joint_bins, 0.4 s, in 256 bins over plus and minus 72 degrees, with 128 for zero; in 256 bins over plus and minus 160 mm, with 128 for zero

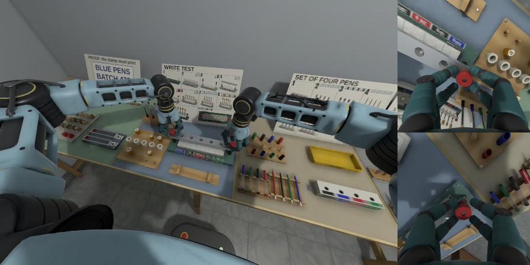R joints 97 19 -105 89 97 -78 -162, 479 -35 102, 0 0 -100, -65 -76 0, 20, tips 18 -18 131, 19 18 131, -19 18 131, -19 -19 131. L joints 99 54 -106 103 -87 80 167, 479 241 104, 0 0 -100, -50 87 0, 20, tips 19 18 131, 19 -18 132, -19 -18 131, -19 18 131. Torso joints 653. Base. Head 15 50. Camera 129 21 567, 62 17 -77, 26 -97 0

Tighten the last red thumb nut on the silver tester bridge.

128 128 128 128 128 128 130 23 128 133 128 128 125 128 128 124 128 128 132 128 128 128 128 128 128 128 125 18 128 124 128 128 133 127 128 132 128 128 124 128 128 128 128 128 128 128
